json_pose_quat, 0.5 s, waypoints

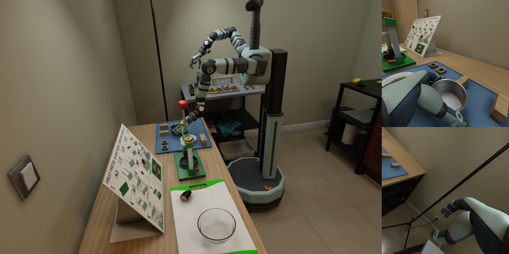R 466 -236 1153, 6 10 -99, 98 16 7, 40, tips 12 13 104, 20 66 105, 6 66 105, -8 34 55. L 594 312 884, 78 -17 -60, -21 -98 0, 81, tips 13 11 103, 18 -90 104, 4 -86 105, -10 -86 102. Base. Camera 383 1584 1529, 8 -89 -45, -100 -5 -7
{"right": {"position": [0.466, -0.236, 1.153], "rotation": [0.011, -0.645, -0.762, -0.056], "gripper": 0.040, "thumb": [0.012, 0.013, 0.104], "index": [0.020, 0.066, 0.105], "middle": [0.006, 0.066, 0.105], "ring": [-0.008, 0.034, 0.055]}, "left": {"position": [0.594, 0.312, 0.884], "rotation": [0.049, 0.891, -0.096, 0.442], "gripper": 0.081, "thumb": [0.013, 0.011, 0.103], "index": [0.018, -0.090, 0.104], "middle": [0.004, -0.086, 0.105], "ring": [-0.010, -0.086, 0.102]}, "base": [0.000, 0.000, 0.000]}

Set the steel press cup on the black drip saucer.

{"right": {"ring": [-0.008, 0.034, 0.056]}, "left": {"position": [0.594, 0.312, 0.883], "rotation": [0.049, 0.891, -0.096, 0.441], "gripper": 0.067, "thumb": [0.013, -0.008, 0.107], "index": [0.018, -0.079, 0.107], "middle": [0.004, -0.078, 0.106], "ring": [-0.010, -0.080, 0.102]}}
